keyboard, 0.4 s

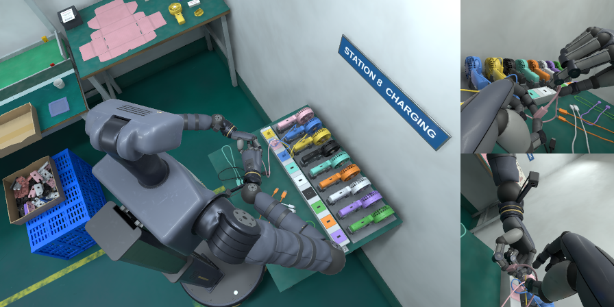R -46 1073 531, 28 77 57, -28 -50 82, 8, tips 16 30 125, 16 63 126, 7 44 74, -10 41 66, -21 39 59. L -55 1134 553, 26 52 -81, -96 26 -14, 0, tips 17 -36 106, 19 -54 107, 6 -45 63, -11 -43 56, -22 -42 51. Base. Camera 1224, -12 88 45, 99 14 0

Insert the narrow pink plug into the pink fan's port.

R> d1 f1 w2 L> r1 s1 k1 q1
